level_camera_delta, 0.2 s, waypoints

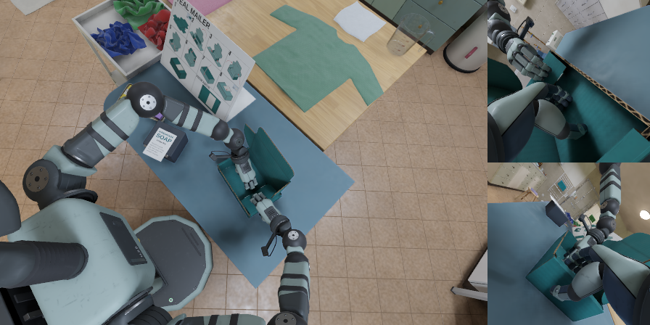R 101 899 151, -18 94 29, -50 -34 79, 45, tips 13 10 104, 17 68 105, 4 68 106, -10 69 102. L 53 939 263, 1 100 0, -51 0 86, 48, tips 13 -9 104, 18 -70 105, 3 -70 105, -11 -70 102. Base. Camera 1814, 5 94 33, 100 -6 0

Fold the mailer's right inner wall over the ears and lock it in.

R503507501499500494497t500503500i500497500m500500500r500497500 L496513503502500503501t500499500i499502500m499499502r501500500 B500500500
